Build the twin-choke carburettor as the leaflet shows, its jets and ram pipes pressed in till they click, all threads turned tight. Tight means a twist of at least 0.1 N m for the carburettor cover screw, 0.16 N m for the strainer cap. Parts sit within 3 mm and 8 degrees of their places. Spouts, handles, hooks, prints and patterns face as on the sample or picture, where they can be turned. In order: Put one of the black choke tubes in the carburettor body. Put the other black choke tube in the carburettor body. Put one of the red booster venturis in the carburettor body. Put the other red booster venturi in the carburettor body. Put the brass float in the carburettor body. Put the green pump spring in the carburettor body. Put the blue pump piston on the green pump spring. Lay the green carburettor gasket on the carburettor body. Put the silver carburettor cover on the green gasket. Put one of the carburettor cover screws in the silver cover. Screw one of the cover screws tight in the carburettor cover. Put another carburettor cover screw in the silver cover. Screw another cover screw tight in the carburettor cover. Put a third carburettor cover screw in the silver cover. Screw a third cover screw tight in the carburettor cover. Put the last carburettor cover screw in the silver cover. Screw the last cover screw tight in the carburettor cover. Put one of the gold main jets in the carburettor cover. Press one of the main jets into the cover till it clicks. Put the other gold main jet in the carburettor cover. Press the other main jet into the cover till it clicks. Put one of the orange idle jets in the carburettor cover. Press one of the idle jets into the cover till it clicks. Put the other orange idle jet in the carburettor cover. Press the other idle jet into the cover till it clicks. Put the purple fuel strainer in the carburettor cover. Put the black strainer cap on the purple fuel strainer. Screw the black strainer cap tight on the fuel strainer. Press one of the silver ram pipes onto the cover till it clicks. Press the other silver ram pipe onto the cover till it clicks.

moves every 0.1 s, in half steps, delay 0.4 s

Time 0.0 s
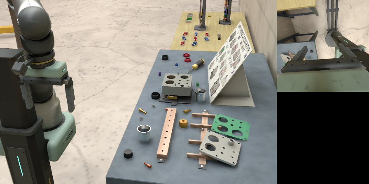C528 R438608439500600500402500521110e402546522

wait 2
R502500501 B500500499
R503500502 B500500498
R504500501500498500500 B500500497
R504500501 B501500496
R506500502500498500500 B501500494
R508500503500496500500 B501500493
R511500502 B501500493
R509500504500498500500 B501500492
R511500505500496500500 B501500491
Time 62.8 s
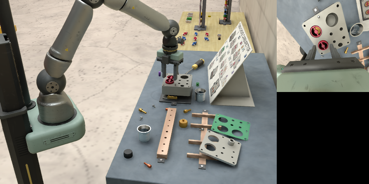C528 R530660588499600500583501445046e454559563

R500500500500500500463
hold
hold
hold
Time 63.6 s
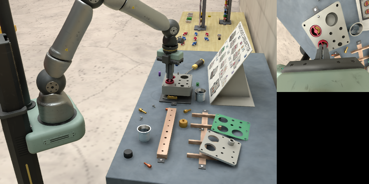C528 R530660588499600500583501445003e454559563

R500512500
R500512500
R500510500
R500512500
R500512500
R500512500
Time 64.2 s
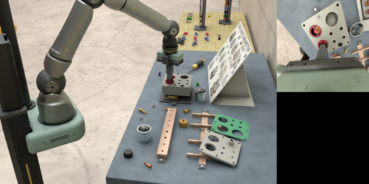C528 R530661588499600500583501445000e455559564

R500512500
R500514500
R500512500
hold
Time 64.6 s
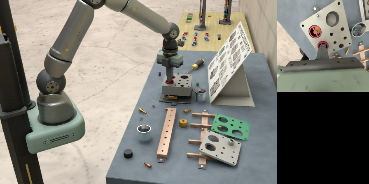C528 R530664588499600500583501445000e456560564

hold
R500496500
R498480499500498500500
R501462496500486500500
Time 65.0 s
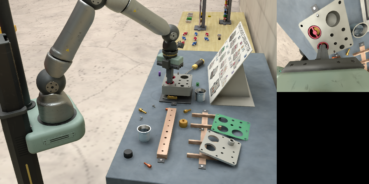C528 R530666588500600501583501445000e456560564

R502458487500476500522
R507478468500470500500
R508498452500466500500
R508510442500466500500
